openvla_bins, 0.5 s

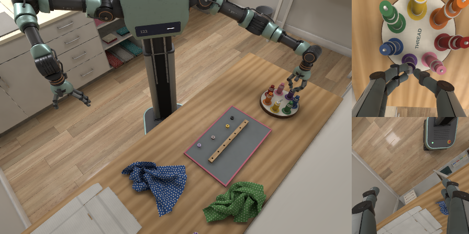R -488 -59 1052, 3 60 80, 99 -15 7, 126, tips 0 -75 146, 12 74 147, -12 74 147. L 685 -171 1298, 3 61 80, -71 -55 45, 9, tips 0 15 146, 12 -12 147, -12 -11 147. Base. Camera 1056, -3 -61 -80

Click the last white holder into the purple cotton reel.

128 128 128 128 128 128 255 128 128 128 128 128 128 128 128 128 128 134 136 128 128 128 0 128 119 123 128 135 125 128 135 125 128 128 128
